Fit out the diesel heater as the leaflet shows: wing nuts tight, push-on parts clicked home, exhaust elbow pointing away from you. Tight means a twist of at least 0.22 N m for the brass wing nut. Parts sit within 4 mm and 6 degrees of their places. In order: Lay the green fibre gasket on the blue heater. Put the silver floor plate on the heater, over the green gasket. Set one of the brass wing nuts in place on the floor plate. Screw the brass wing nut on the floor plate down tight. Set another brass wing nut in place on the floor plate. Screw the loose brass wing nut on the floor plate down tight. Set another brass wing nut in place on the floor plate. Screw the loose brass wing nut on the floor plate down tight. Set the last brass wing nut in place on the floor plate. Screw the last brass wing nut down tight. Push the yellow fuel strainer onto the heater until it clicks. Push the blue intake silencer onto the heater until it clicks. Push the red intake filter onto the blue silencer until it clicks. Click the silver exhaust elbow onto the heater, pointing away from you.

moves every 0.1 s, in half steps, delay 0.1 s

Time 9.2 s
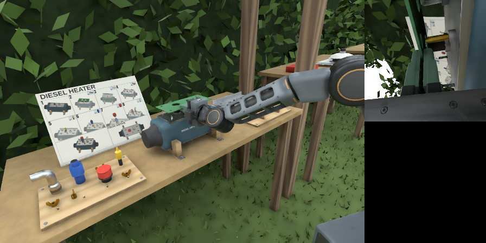C524 R495567440441501581501600499002e590531361

R502514500494500496500
R500514500492500494500
R500512500492500492500
R500512502490500492500
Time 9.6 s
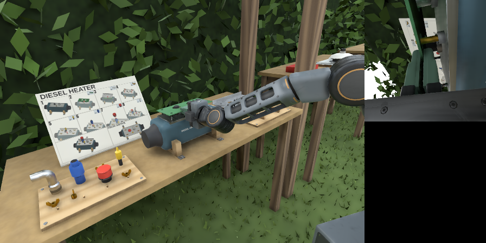C524 R495570440441508581504600494002e590531361

R500512502488500492500
R500508500490500492500
hold
hold
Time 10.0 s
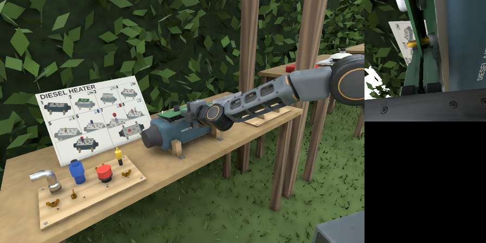C524 R494572440442516580509599487002e591531361

hold
R500498500500500500510
hold
hold
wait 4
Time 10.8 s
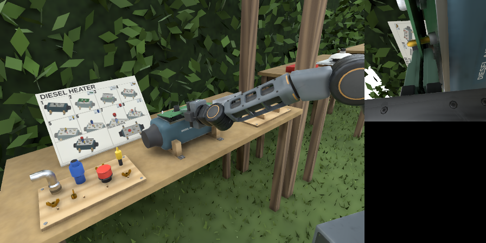C524 R494572440442516580509599487002e591531361

hold
hold
hold
R502500500
R504500496
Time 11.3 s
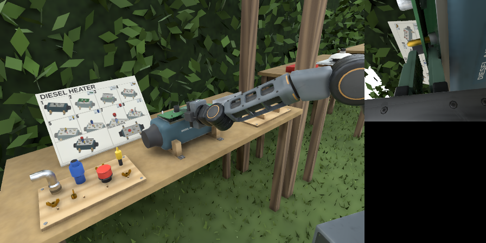C524 R494572440442516580509599487012e591531361

R508498490
R512496484
R512496484
R510498486
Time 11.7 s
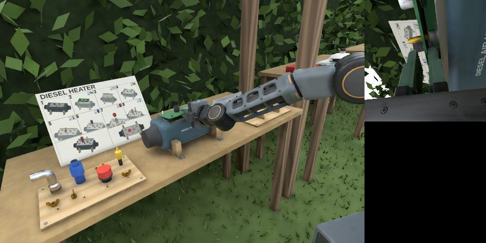C524 R496571438442516580509599487012e593529359

R510498488
R510498488
R520496487
R536498487496498496500
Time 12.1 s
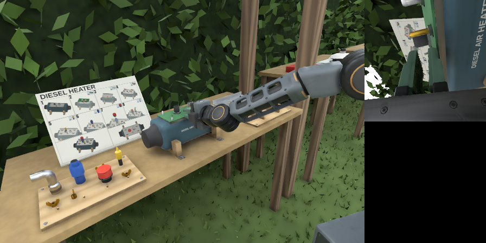C524 R498571435442516580509599487012e595527357

R560502498488494492500
R585508521480490487500
R605514539475488481500
R614518549471490479500
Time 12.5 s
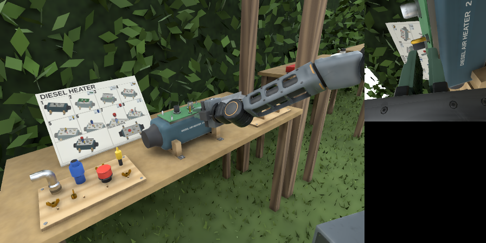C524 R513572436439528574517596478012e607520356

R616518550469494479508
R618518552469496481500
R618518550469496483500
R618520550467496483500
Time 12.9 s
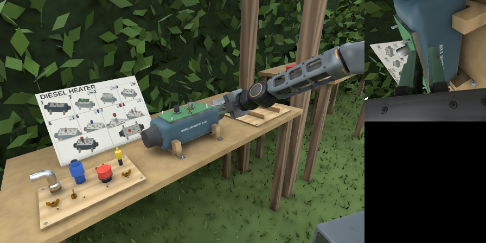C524 R537575447442551563532586459012e618516357

R616520548468498485500
R614518549467502483500
R613518547467504481500
R613518547467506479500
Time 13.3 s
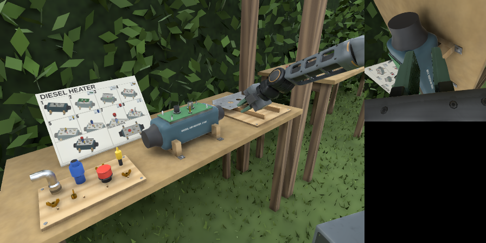C524 R561579457448571548541570441020e624517362

R611516547467506479500
R611516547465508477500
R611516547467510475500
R611514547469512475500
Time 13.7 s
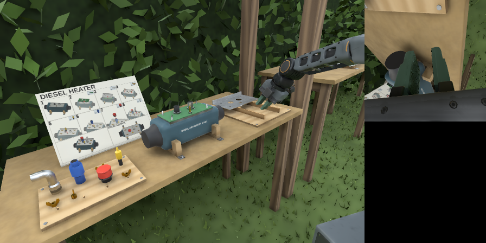C524 R586582466463588530547546425020e627521373

R609514547469512473500
R609514545469512471500
R607514543473514471500
R603512543477516473500
